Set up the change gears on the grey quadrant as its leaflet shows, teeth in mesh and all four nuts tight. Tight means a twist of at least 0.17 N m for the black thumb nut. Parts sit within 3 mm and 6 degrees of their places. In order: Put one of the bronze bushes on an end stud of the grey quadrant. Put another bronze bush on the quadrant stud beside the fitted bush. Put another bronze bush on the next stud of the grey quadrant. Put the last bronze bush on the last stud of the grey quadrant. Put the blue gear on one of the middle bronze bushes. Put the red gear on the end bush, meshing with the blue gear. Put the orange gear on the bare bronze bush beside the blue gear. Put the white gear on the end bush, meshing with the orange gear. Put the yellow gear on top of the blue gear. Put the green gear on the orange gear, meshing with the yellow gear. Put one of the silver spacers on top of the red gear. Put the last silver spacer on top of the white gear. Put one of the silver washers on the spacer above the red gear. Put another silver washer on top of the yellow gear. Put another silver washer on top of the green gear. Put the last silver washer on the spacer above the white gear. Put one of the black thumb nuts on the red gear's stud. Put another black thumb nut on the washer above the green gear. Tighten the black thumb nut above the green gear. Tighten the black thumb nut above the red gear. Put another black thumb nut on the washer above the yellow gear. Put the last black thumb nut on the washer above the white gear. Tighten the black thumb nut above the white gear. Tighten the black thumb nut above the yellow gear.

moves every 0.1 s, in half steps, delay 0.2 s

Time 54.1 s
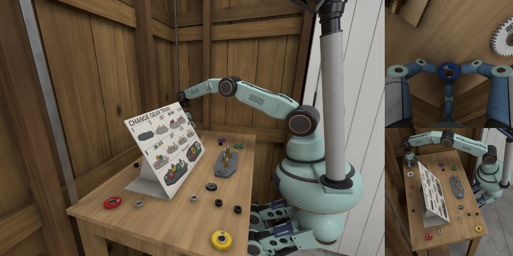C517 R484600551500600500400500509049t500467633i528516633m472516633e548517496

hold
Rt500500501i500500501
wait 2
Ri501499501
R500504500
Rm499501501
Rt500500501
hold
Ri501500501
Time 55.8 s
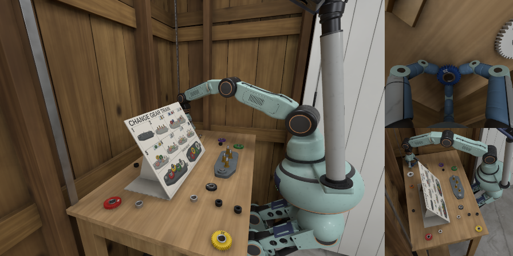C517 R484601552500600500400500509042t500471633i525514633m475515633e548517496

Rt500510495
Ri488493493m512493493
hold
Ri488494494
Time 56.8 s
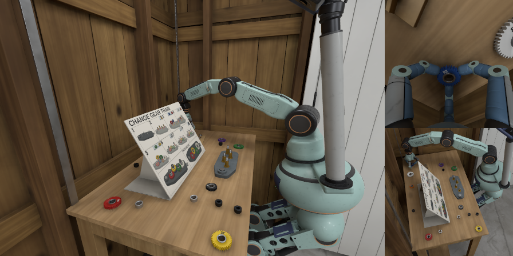C517 R484599551500600500400500509039t500473632i524513632m476514632e548516496

R550458463
R562464452
R565472450
R569480448
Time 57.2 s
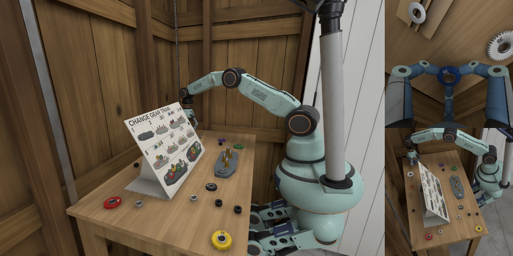C517 R492590545499600500400499509039t500473632i524513632m476514632e556497489

R569484448499502498500
R570484447
R572484449
R572486449
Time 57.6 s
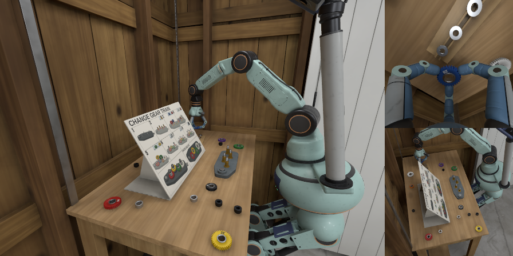C517 R507585534499600500400499509039t500473632i524513632m476514632e565481480

R569486448
R569486448
R569486448
R569484448
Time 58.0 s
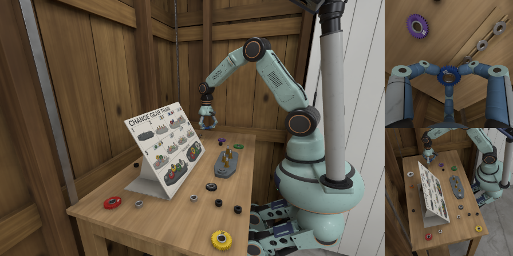C517 R522582523499600500400499509039t500473632i524513632m476514632e576470470

R567484449
R565486453
R558488457
R545492466
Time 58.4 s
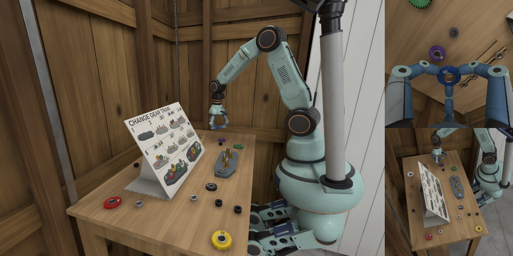C517 R537579511499600500400499509039t500473632i524513632m476514632e587463460

R532494477
R516496487
R505498497
R500500500
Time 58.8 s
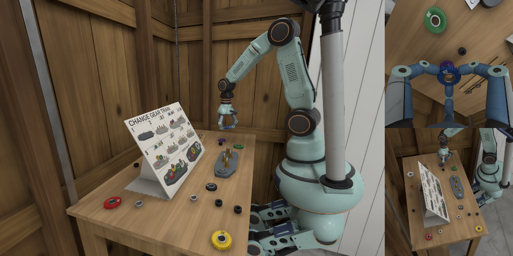C517 R545577505499600500400499509039t500473632i524513632m476514632e593460455

hold
hold
B499503500
B499507500
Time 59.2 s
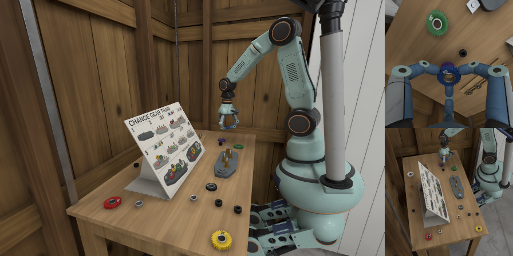C517 R546577504500600500400500509039t500473632i524513632m476514632e593460455

Ri487495494m512492494 B499511500
B498516500
B497520500
B497524500
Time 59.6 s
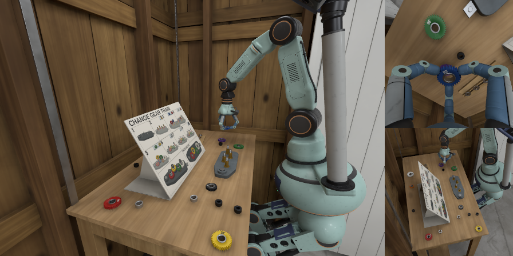C517 R545577500500600500400500509039t500473632i523514632m475514632e592460451

B497527500
B496531500
B496533500
B495535501
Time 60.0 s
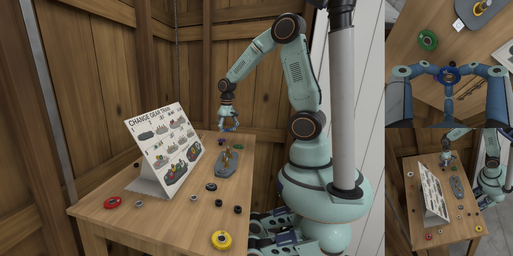C517 R542577489500600500400500509039t500473632i523514632m475514632e589460439

B495536501
B495537500
B496538500
B496538500
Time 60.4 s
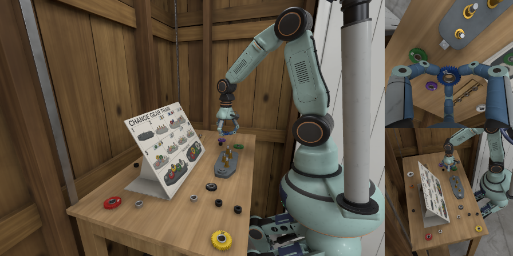C517 R539577473500600500400500509039t500473632i523514632m475514632e586460424

B495536500
B495535500
B496533500
B496531500
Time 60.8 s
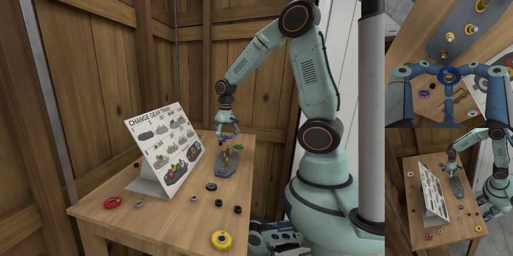C517 R535577458500600500400500509039t500473632i523514632m475514632e583460408

Rt500509496i489494494m513493492 B496528500
B497524501
B498520501
B498516500
